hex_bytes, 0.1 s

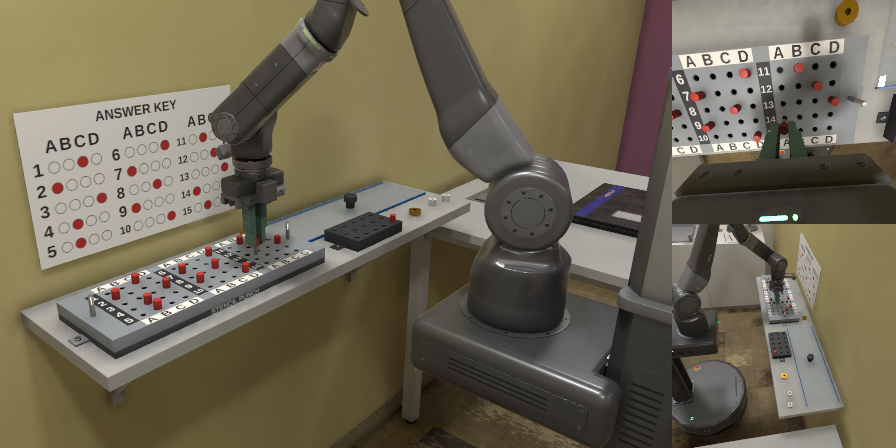R -143 422 1027, 0 100 0, 66 0 75, 11. Base. Camera 498, 0 36 93, 100 -1 0

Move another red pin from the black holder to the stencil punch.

80180182B800800800F0B800800800
